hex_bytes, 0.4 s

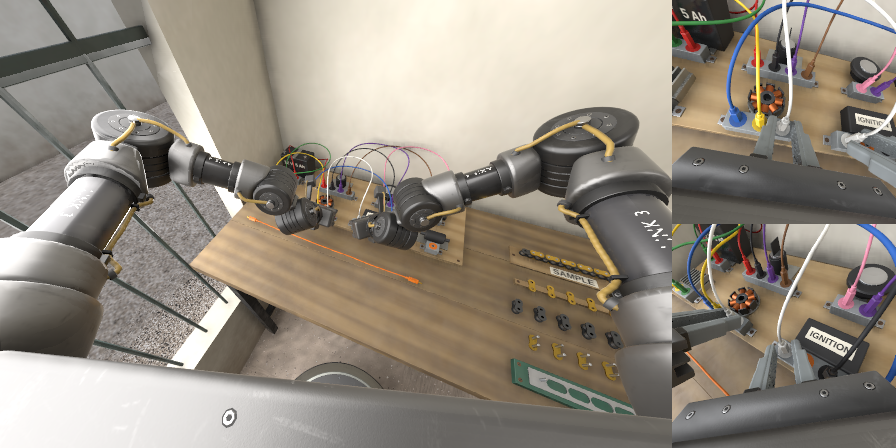R 73 523 434, -25 67 70, 94 0 34, 21. L -30 522 476, 29 66 69, 92 0 -39, 21. Base. Camera 577, 0 78 63, 100 0 0

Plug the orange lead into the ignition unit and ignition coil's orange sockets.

8378016487FD7C17E8CE683983064D7E77558F1CE6800800800
